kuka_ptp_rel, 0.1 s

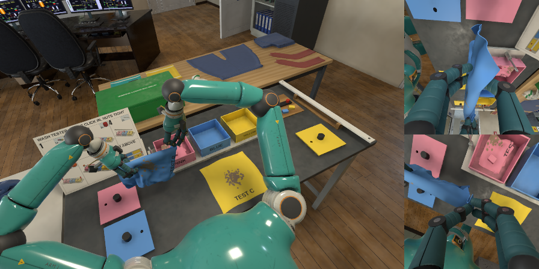R joints 155 53 -80 90 125 -95 138, 453 -14 285, 8 14 -99, 45 -89 -9, 0, tips 0 -7 144, 12 6 145, -12 7 146. L joints 153 85 -92 106 -47 85 56, 449 167 235, 1 -35 -93, 100 2 0, 0, tips 0 7 144, 12 -6 146, -12 -5 146. Torso joints 337. Base. Camera -85 67 850, 66 -24 -71, -42 -90 -9

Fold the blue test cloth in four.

R: PTP_REL {A1 -0.20, A2 0.49, A3 -0.14, A4 0.75, A5 -0.10, A6 0.37, A7 0.71}
L: PTP_REL {A1 0.55, A2 -1.76, A3 0.75, A4 -1.34, A5 -0.77, A6 2.53, A7 1.06}
